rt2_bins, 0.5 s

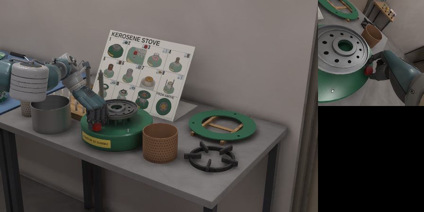R 392 -454 89, 3 0 -100, 16 -99 0, 4, tips 0 33 125, 32 59 125, 6 45 67, -10 42 60, -22 41 54. Base. Camera -742 -1520 840, 75 53 -40, 58 -81 1

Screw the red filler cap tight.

0 128 128 128 128 128 128 255 135 129 127 123 126 126 128 128 129 128 128 128 128 128 129 128 128 128
